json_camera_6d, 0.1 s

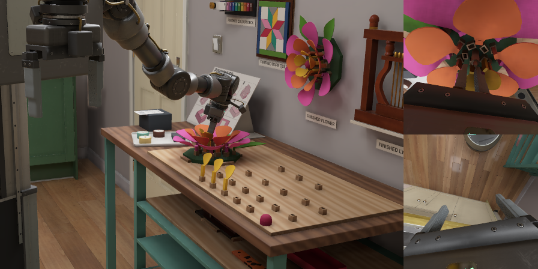R -210 -48 921, -2 97 23, 59 -17 79, 110. L 27 8 2152, -30 92 27, -17 22 -96, 17. Base. Camera 1432, 2 -97 -23
{"right": {"position": [-0.210, -0.048, 0.921], "rotation": [-0.810, -0.155, 0.566, 0.586, -0.174, 0.791], "gripper": 0.110}, "left": {"position": [0.027, 0.008, 2.152], "rotation": [0.940, 0.329, -0.089, -0.169, 0.224, -0.960], "gripper": 0.017}, "base": [0.000, 0.000, 0.000]}

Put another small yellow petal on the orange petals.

{"right": {"position": [-0.210, -0.048, 0.921], "rotation": [-0.810, -0.155, 0.566, 0.586, -0.174, 0.791], "gripper": 0.110}, "left": {"position": [0.028, -0.002, 2.149], "rotation": [0.939, 0.331, -0.097, -0.178, 0.223, -0.958], "gripper": 0.017}, "base": [0.000, 0.000, 0.000]}
